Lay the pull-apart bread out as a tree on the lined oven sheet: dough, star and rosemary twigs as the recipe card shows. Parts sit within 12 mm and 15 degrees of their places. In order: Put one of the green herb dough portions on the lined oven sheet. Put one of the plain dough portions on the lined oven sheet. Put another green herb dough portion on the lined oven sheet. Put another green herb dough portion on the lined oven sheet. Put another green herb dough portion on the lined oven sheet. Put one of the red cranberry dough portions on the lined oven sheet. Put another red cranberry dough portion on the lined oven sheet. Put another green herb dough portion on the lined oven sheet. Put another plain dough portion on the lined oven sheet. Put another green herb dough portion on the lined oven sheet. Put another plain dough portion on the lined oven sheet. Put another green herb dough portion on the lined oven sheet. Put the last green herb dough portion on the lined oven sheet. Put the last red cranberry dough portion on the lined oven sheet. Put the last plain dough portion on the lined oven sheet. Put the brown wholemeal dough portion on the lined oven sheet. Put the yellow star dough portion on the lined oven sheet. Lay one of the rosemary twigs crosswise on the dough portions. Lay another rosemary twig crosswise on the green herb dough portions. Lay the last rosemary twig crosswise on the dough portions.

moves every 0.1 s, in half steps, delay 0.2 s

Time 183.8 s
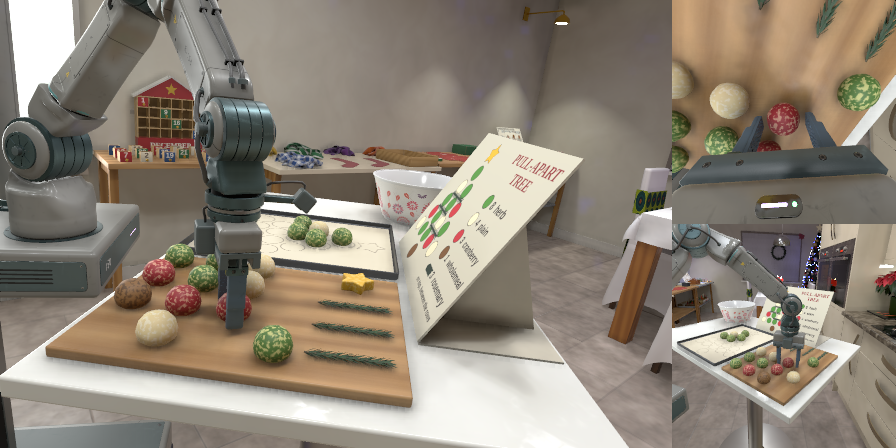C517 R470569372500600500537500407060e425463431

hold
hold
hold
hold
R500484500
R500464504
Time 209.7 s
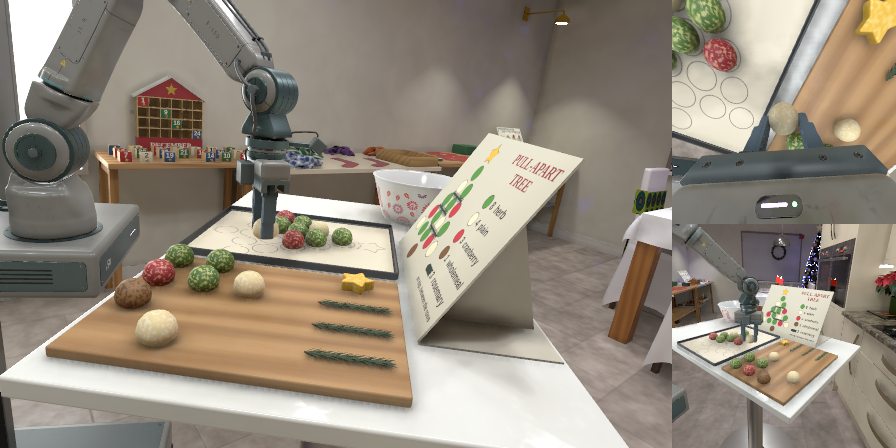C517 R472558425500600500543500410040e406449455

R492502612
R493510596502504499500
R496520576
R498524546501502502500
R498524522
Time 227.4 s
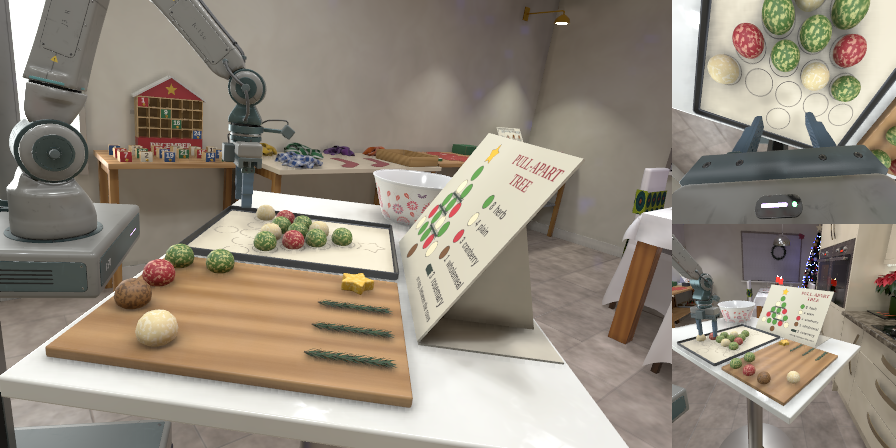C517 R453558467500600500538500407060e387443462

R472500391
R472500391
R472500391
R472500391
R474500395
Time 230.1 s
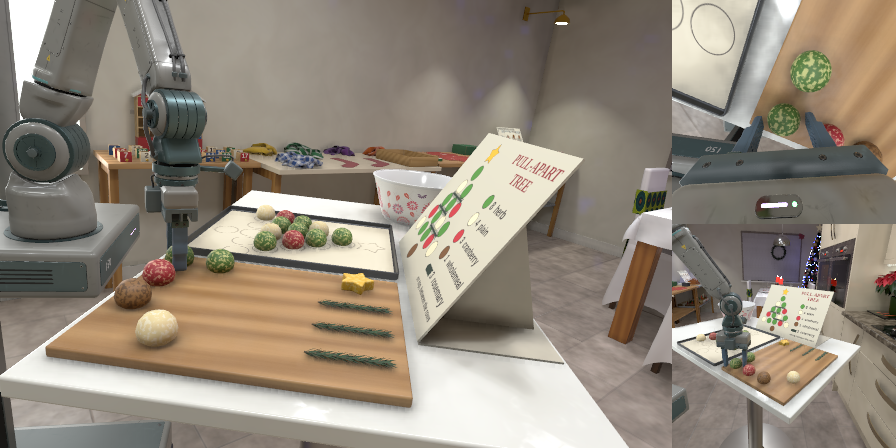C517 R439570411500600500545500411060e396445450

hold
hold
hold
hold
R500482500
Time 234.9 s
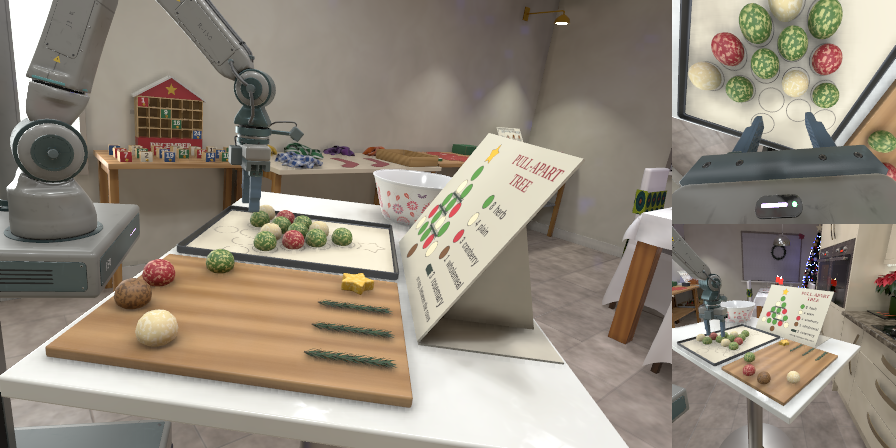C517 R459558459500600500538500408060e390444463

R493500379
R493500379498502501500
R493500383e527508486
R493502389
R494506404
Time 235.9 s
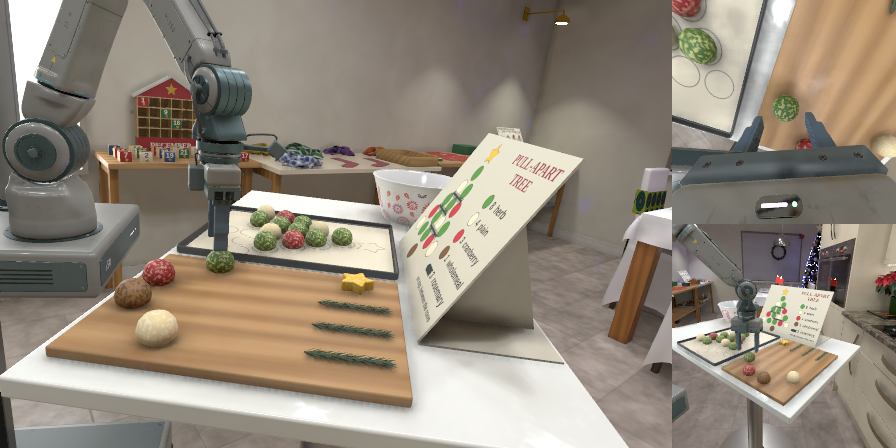C517 R456560410500600500537500407060e400447452

hold
hold
R500500500
R502506499
R502516499
R503526501
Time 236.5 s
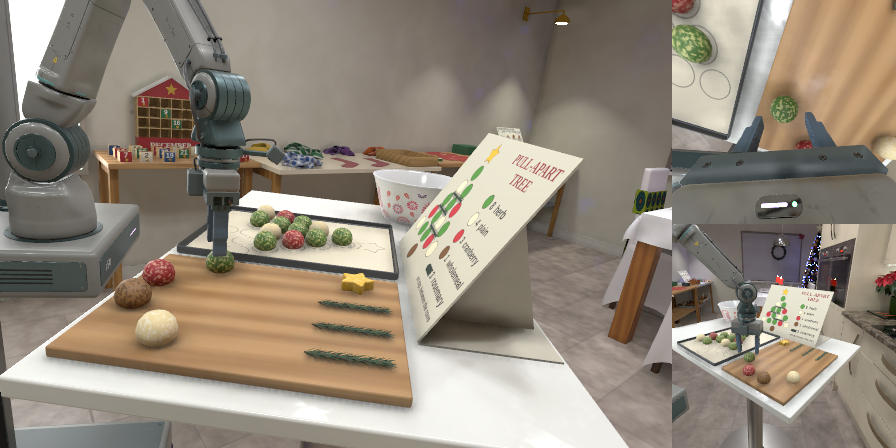C517 R456562409500600500537500407060e402447452

R502532499
R500532500
R500524500
R500514500
R500506500
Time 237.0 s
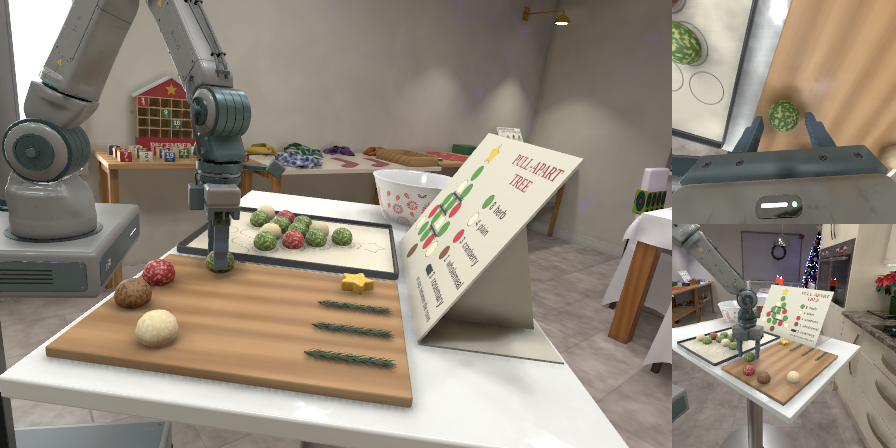C517 R456568409500600500537500407060e407449451

hold
hold
R500500500500500500480
hold
hold
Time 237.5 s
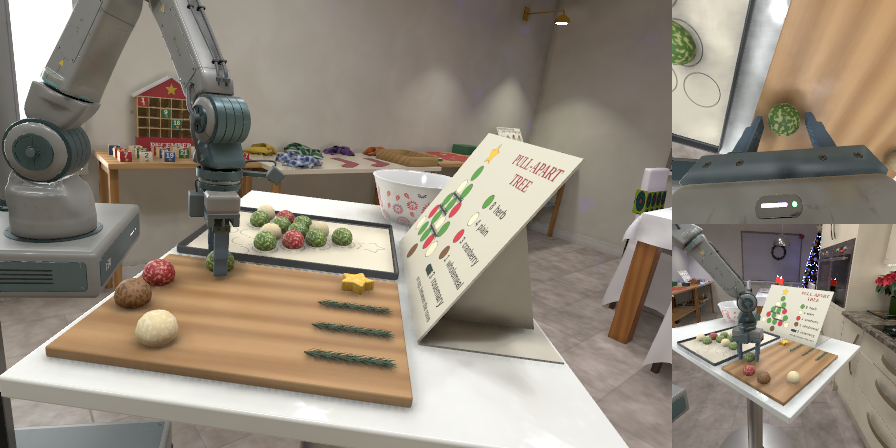C517 R456570410500600500537500407060e408450451

hold
hold
hold
R500484500
R500464504
R502446527
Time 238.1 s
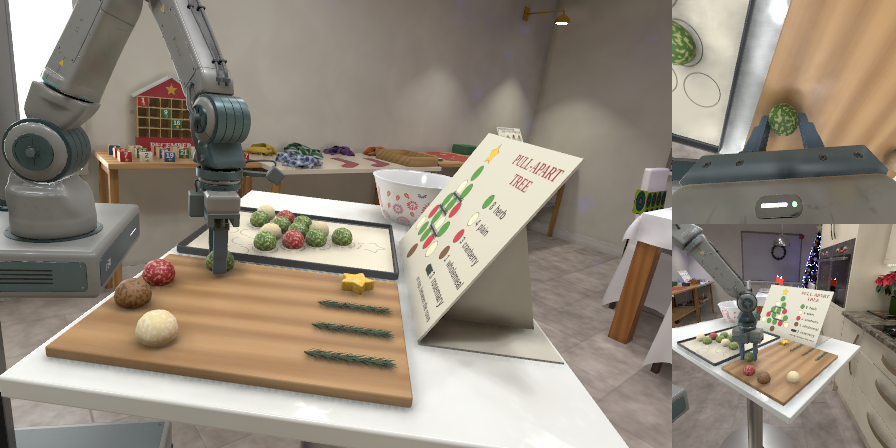C517 R456570409500600500537500407040e408450451

R504442556500502500500
R507458587
R507480604500504500500
R508496612
R508500614503504501500
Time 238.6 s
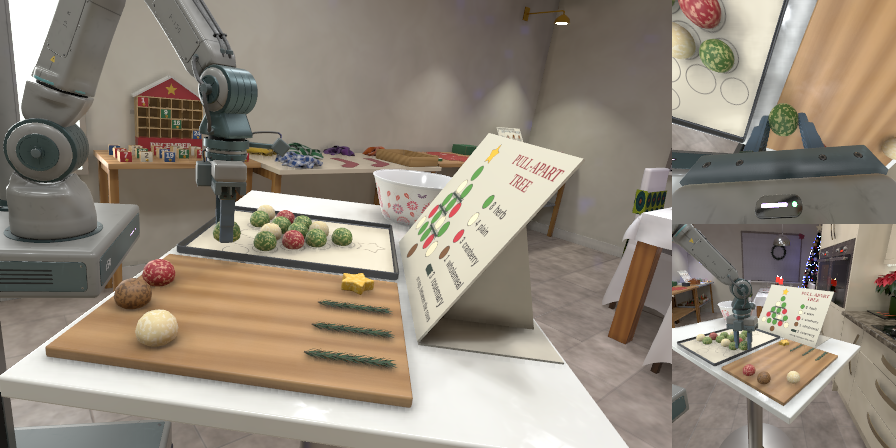C517 R457559419501600500537499407040e397446454

R508500614
R506500613500504500500
R507500611
R507504604e498504535
R507512587502502499500e507508536
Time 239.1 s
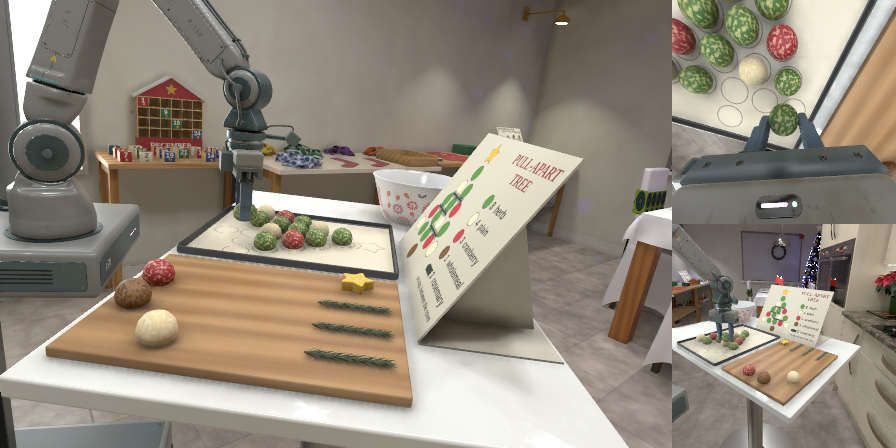C517 R459558448500600500534500406040e392444460

R503520567
R502524540
R501522519
R500514504
hold
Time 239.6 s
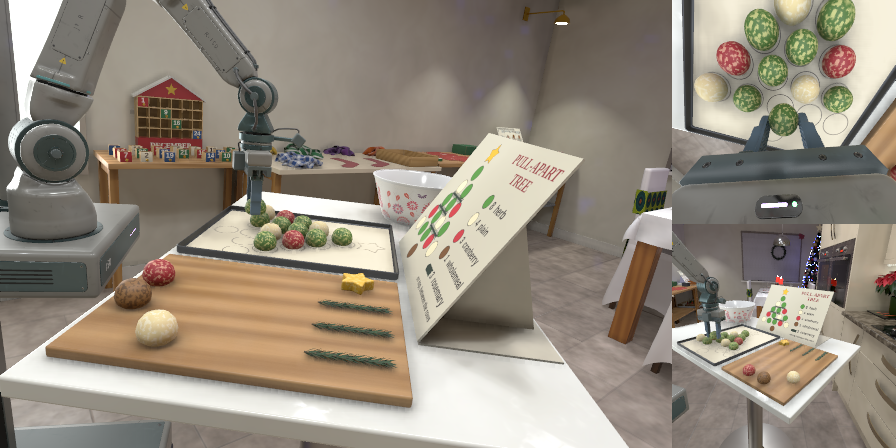C517 R460562468500600500532500405040e393446468

hold
hold
R500512500
R499526498
R499536498
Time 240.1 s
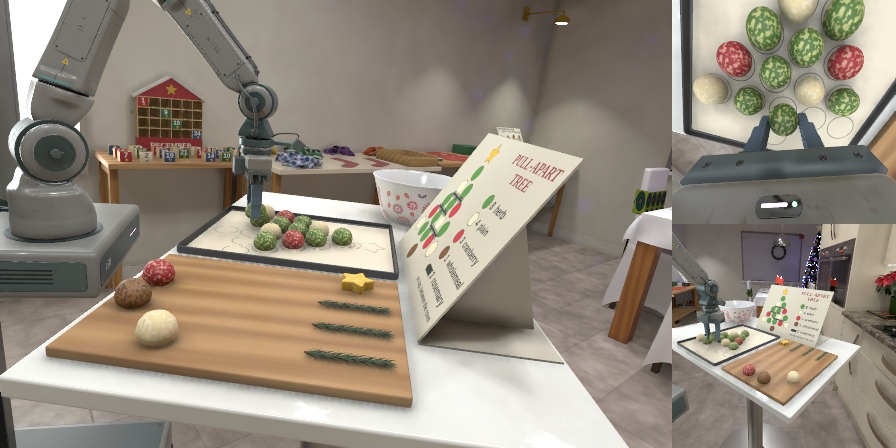C517 R460564469500600500532500405040e394446469

R499534498
R498526501
R500518500500500500508
R500510500
hold
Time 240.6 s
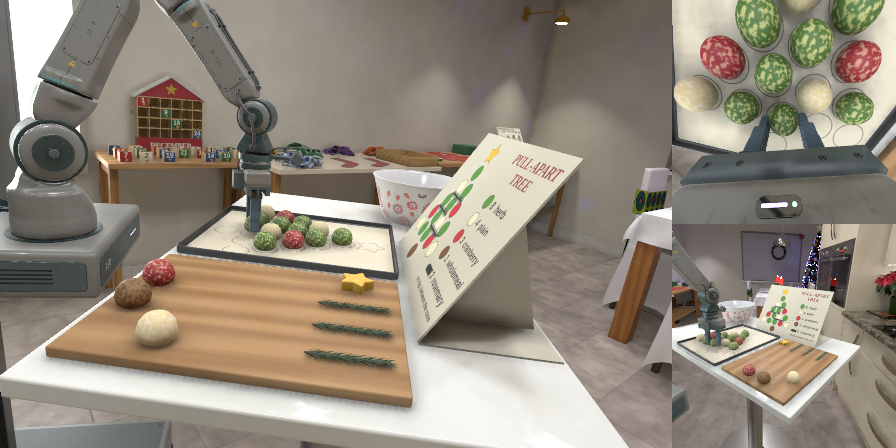C517 R460571469500600500532500405041e399449471

hold
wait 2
R500482500
R499462498
R497436486
R491426469500498500512
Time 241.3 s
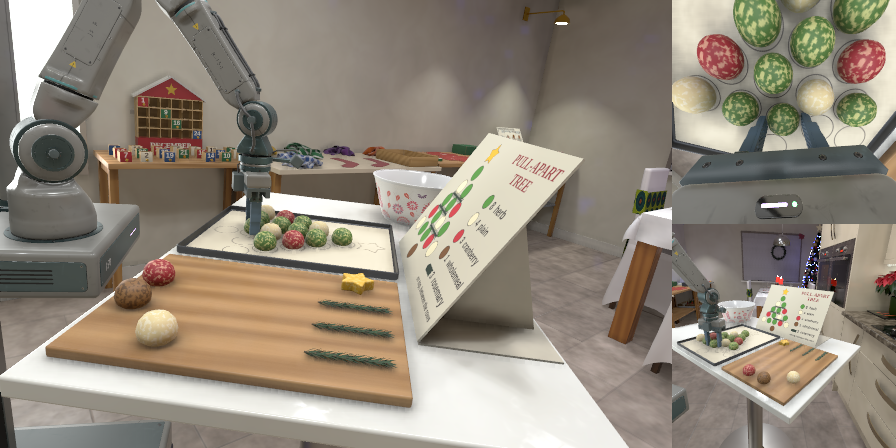C517 R460571468500600500532500405048e399449471

R483442436500496500500
R472470408500496500500
R469492392499496503500
R468498390499494503500
R468500390500492500500
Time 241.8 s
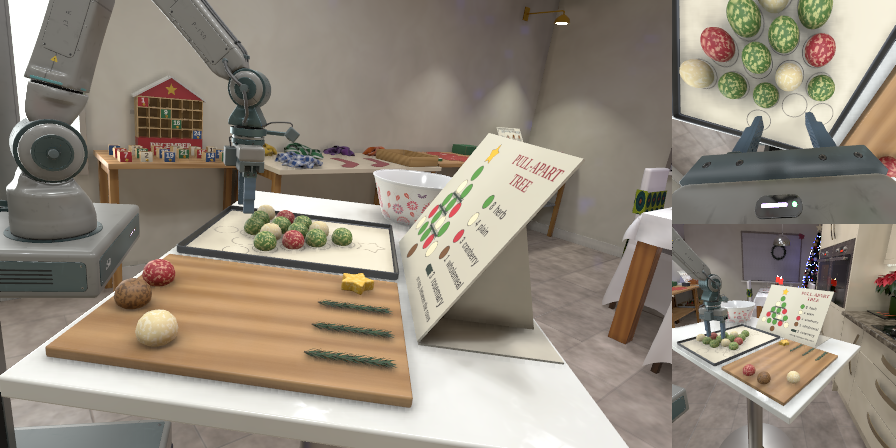C517 R457558457501600500534500406060e388444461

R468500390500492500500
R468500390500494500500
R470500392498494501500
R470502390498494501500
R468500390498494501500
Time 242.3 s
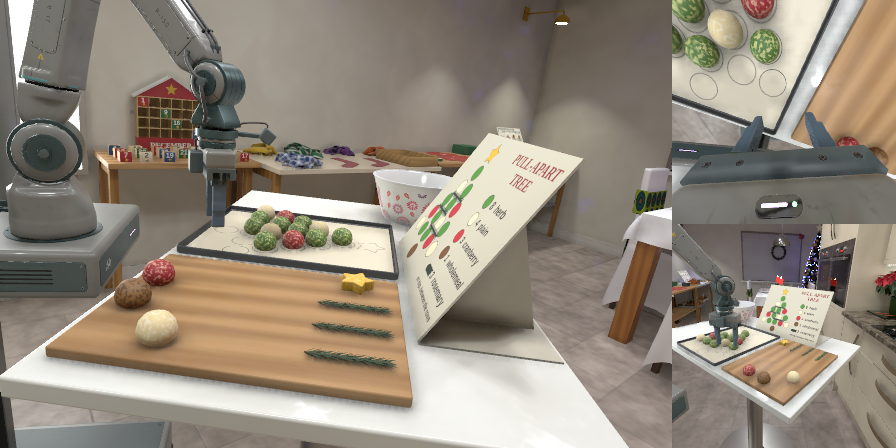C517 R448557429500600501540501408060e385442453

R469500394500494500500
R471502400e534508487
R475508415498498501500
R482512434498498501500
R488518462
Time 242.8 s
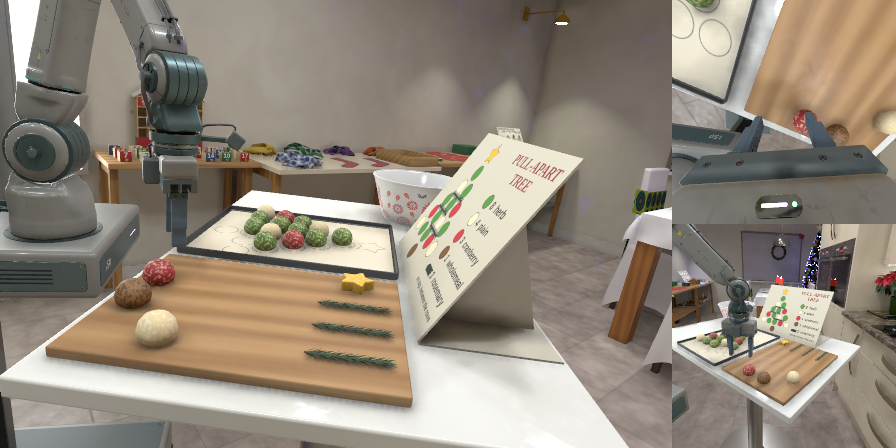C517 R440558402500600501544501410060e390444448

R493520481
R499516496
hold
hold
hold
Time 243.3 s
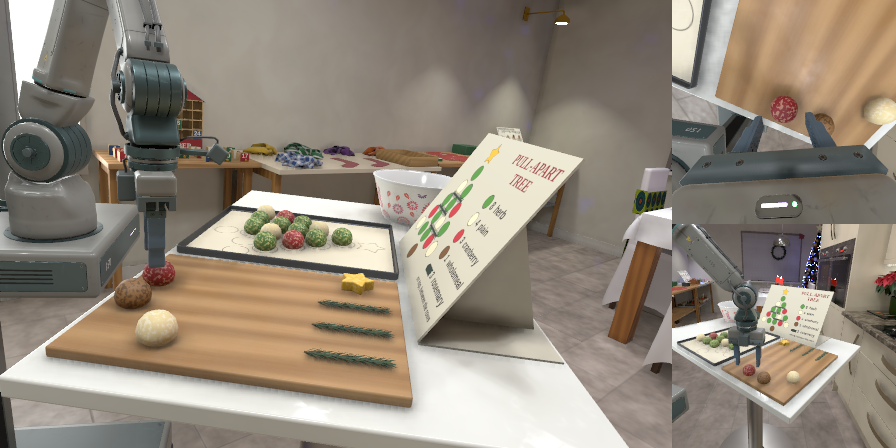C517 R437562393500600500545500411060e397446446

R500510500
R502522499
R502532499
R500534500
R498528501
R500518500
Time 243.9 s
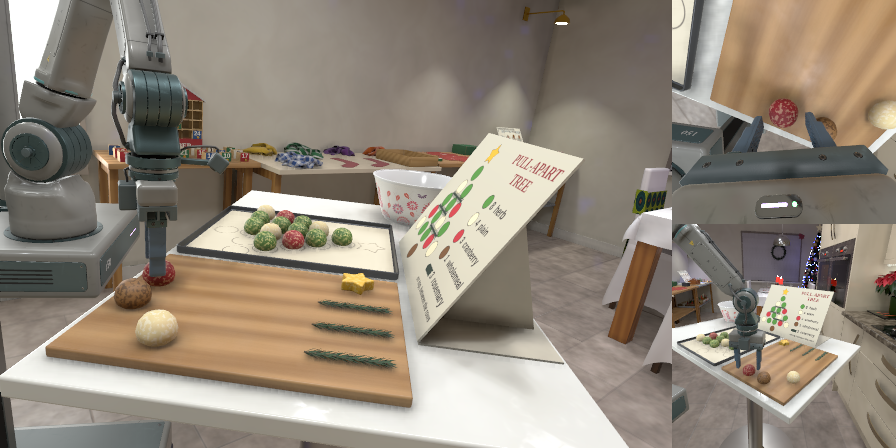C517 R438565393500600500545500411060e400447445

R502508499
hold
R500500500
R500500500500500500480
hold
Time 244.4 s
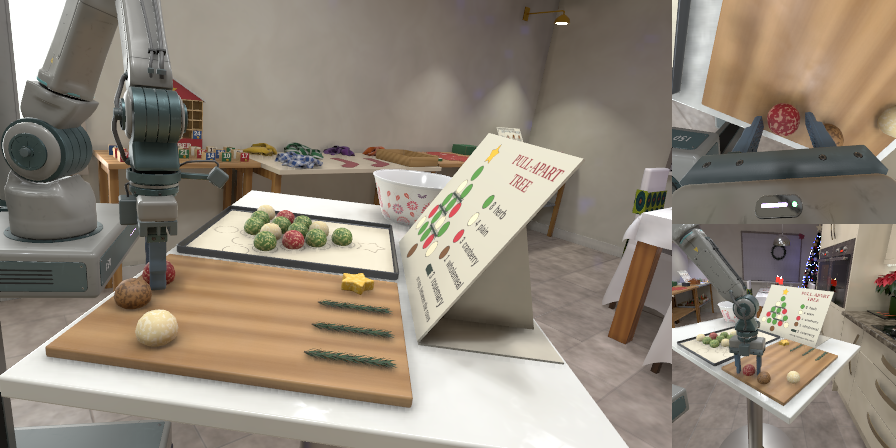C517 R438570393500600500545500411060e404448444

R500502500
hold
hold
hold
R500482500
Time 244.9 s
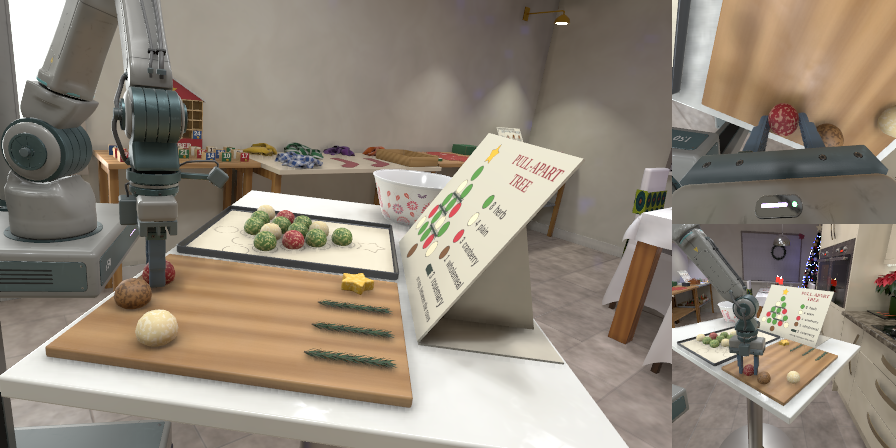C517 R438570393500600500545500411041e404448444

R502462506
R509444531
R521442563500502500500
R532458591500504500500
R536482608500506500500
R538498614500506500500
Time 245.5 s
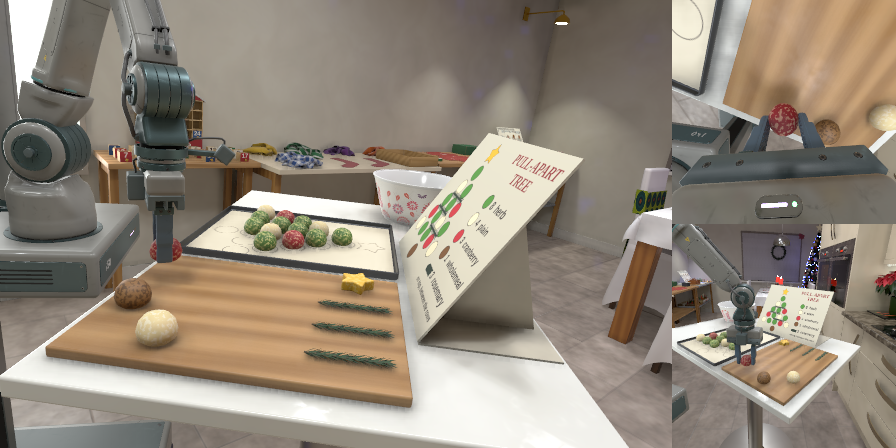C517 R440560399500600500544500410041e394445448

R539500616500508500500
R539500616500508500500
R539500616502508499500
R537500612502508499500
R535502606502506499500e515506539
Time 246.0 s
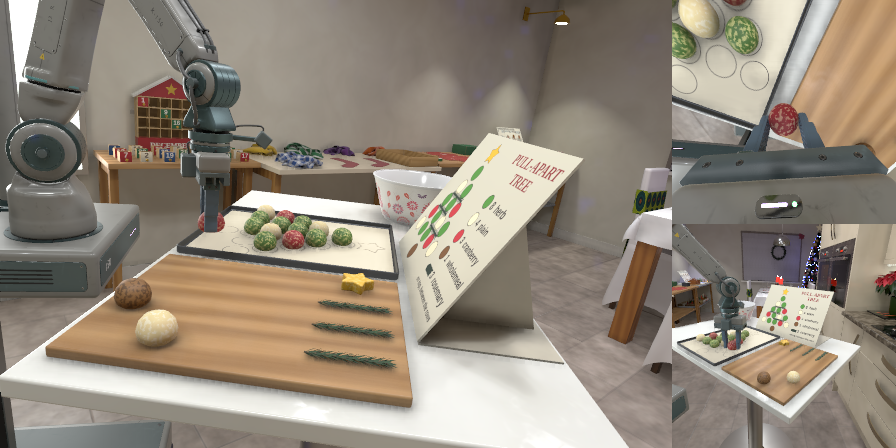C517 R449558427500600499539499408041e388443454

R531510591500504500500e522510541
R525520572500504500500e527512537
R514526544
R507524519
R502516506
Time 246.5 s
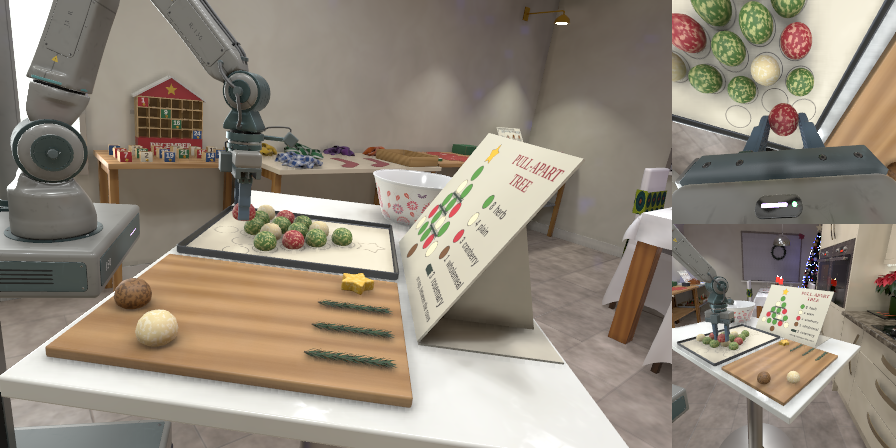C517 R458560451500600499534499406041e392445463

hold
hold
hold
hold
R497512499
R497526499
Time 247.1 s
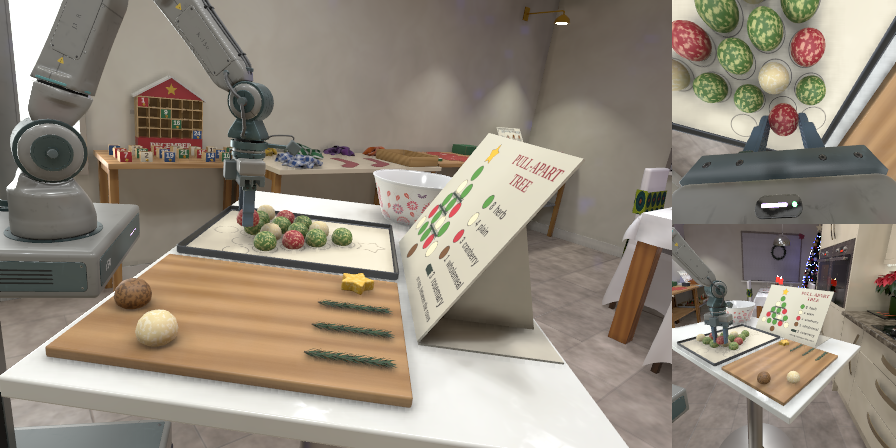C517 R459564454500600500534500406041e395446465

R497536499
R500534500
R500526500
R500518500500500500508
hold
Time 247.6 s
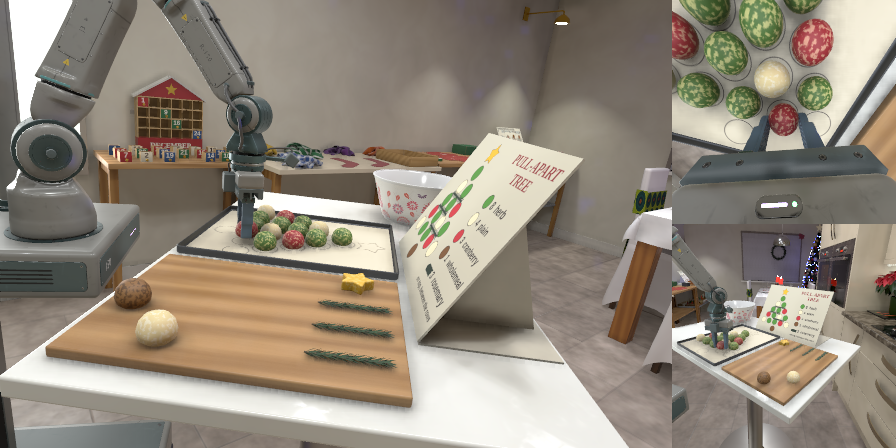C517 R458570454500600500534500406041e399448467

hold
R500500500
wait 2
R500480500
R501458497
R499434481
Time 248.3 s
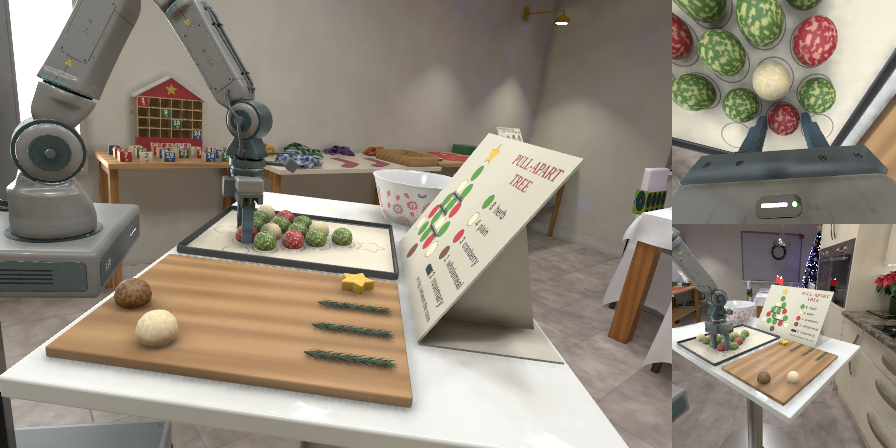C517 R458572454500600500534500406049e401448467

R497426456500500500511
R495446423
R493474394
R492494381500498500500
R492500379
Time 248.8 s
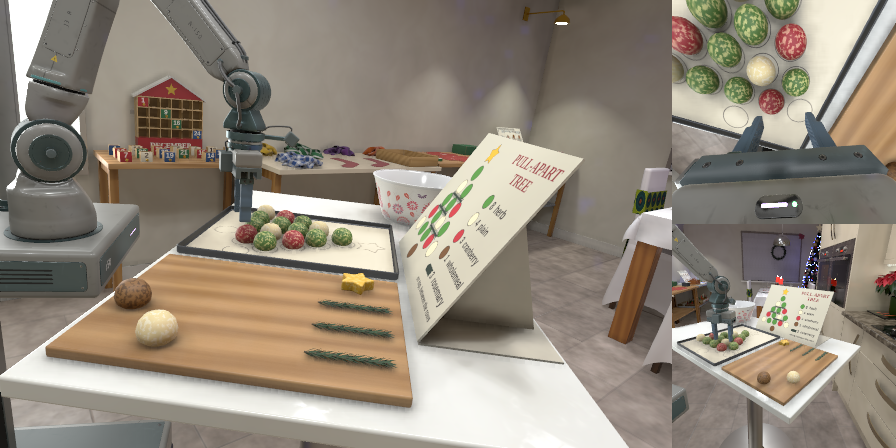C517 R458558446500600500534500406060e391444460

R492502379500498500500e534510483
R492502379
R493500379
R491500378
R492500379498498501500
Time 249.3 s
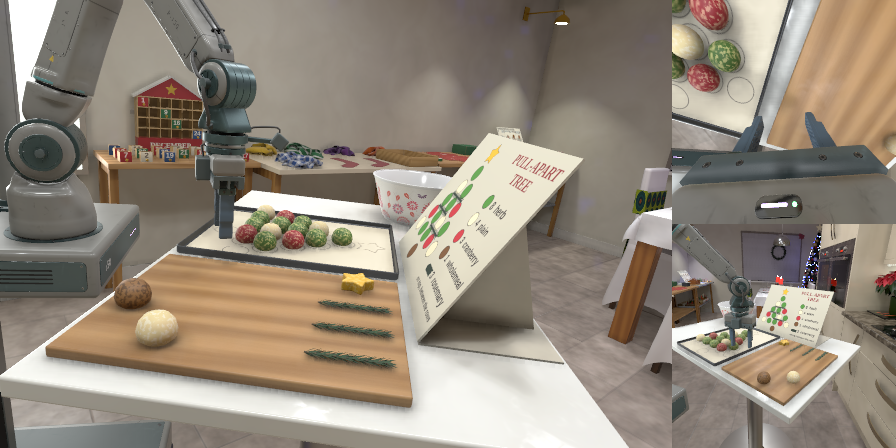C517 R456558416500600501535500406060e397446454

R492500381
R492500379500498500500
R492502379e551530447
R492502381
R493502389498498501500
